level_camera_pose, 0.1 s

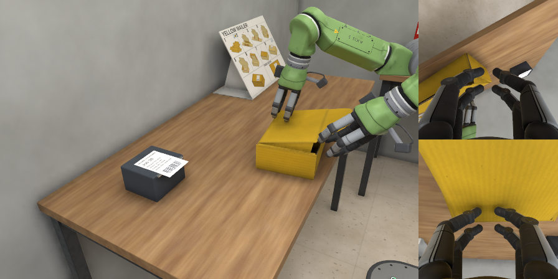R 197 405 874, -18 98 9, -42 0 -91, 22, tips 18 -19 146, 18 19 146, -18 19 147, -18 -19 147. L 256 378 630, -62 73 30, -72 -37 -59, 14, tips 18 15 146, 18 -15 146, -18 -15 147, -18 15 147. Base. Camera 512, -2 48 87, 100 5 0
R549601469482598509458500409022t500500500i500500500m500500500r500500500 L564594407438573530428463441014t500500500i500500500m500500500r500500500 B500500500

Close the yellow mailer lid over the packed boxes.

R547604469481598509458500409023t500500501i500501501r500499499 L568595410442577528420454462014t500501500m500499500r500499500
